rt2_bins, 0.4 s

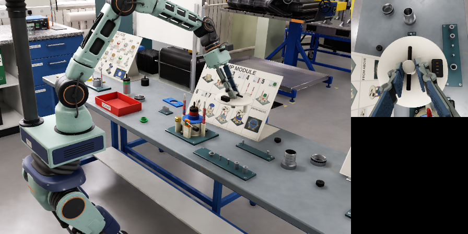R 577 -296 235, 15 -51 -85, -96 -27 0, 25. Base. Camera -539 -1217 725, 61 69 -39, 76 -65 2

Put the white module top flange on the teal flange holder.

0 135 100 77 127 127 127 254 128 128 128
